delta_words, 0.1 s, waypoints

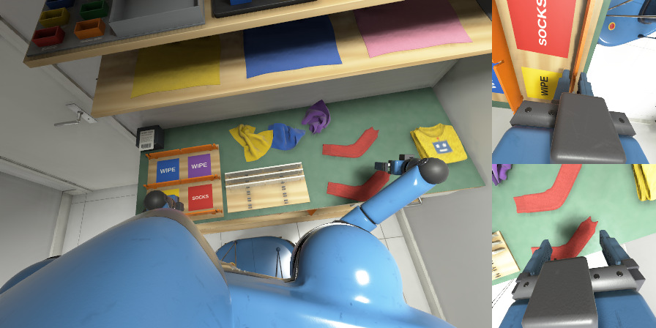R 468 860 322, 3 91 42, 100 0 -7, 94. L -395 957 180, 0 100 0, 11 0 -99, 20. Base. Camera 1044, -10 92 38, 99 11 0

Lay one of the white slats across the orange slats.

R right 0 tipaway 0 L right 61 up 9 away 21 tipright 1 B500500500
